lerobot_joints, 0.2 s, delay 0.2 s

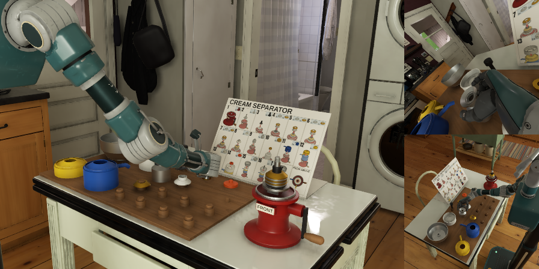R joints 24 25 -25 47 121 -69 -30, 527 -104 856, -32 91 -26, 94 33 0, 46, tips 15 5 124, 15 88 125, 6 43 74, -10 40 66, -21 39 60. Torso joints 815. Camera -517 -962 1329, 80 53 -27, 56 -83 2
{"j1.pos": 24.2, "j2.pos": 25.2, "j3.pos": -24.7, "j4.pos": 47.4, "j5.pos": 120.6, "j6.pos": -68.9, "j7.pos": -30.3, "grip.pos": 48, "thumb_x.pos": 15.4, "thumb_y.pos": 4.8, "thumb_z.pos": 124.3, "index_x.pos": 15.4, "index_y.pos": 87.8, "index_z.pos": 125.1, "middle_x.pos": 5.8, "middle_y.pos": 43.4, "middle_z.pos": 74.4, "ring_x.pos": -10.1, "ring_y.pos": 40.2, "ring_z.pos": 66.3, "little_x.pos": -21.2, "little_y.pos": 39.5, "little_z.pos": 59.7, "t1.pos": 814.7}

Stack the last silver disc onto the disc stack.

{"j1.pos": 24.1, "j2.pos": 25.4, "j3.pos": -24.7, "j4.pos": 47.8, "j5.pos": 120.6, "j6.pos": -68.8, "j7.pos": -30.0, "grip.pos": 47, "thumb_x.pos": 15.4, "thumb_y.pos": 5.4, "thumb_z.pos": 124.3, "index_x.pos": 15.3, "index_y.pos": 87.3, "index_z.pos": 125.1, "middle_x.pos": 5.7, "middle_y.pos": 43.3, "middle_z.pos": 74.3, "ring_x.pos": -10.1, "ring_y.pos": 40.2, "ring_z.pos": 66.3, "little_x.pos": -21.6, "little_y.pos": 39.5, "little_z.pos": 58.9, "t1.pos": 814.7}
